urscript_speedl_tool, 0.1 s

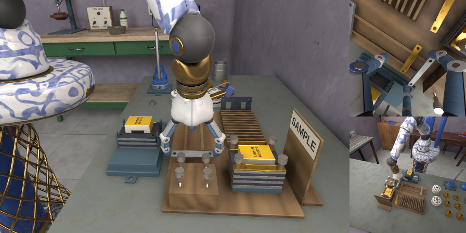R 31 306 449, 2 97 25, -8 25 -96, 100, tips 0 -53 147, 53 27 147, -54 27 147. Base. Camera 355, -2 47 88, 100 3 0

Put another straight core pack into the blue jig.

speedl(in_tool([-0.088, -0.116, -0.112, -0.39, 0.03, 0.05]), a=5)
rq_move(103)
set_thumb([0.000, 0.000, 0.000])
set_index([0.000, 0.000, 0.000])
set_middle([0.000, 0.000, 0.000])
set_base([0.000, 0.000, 0.00])
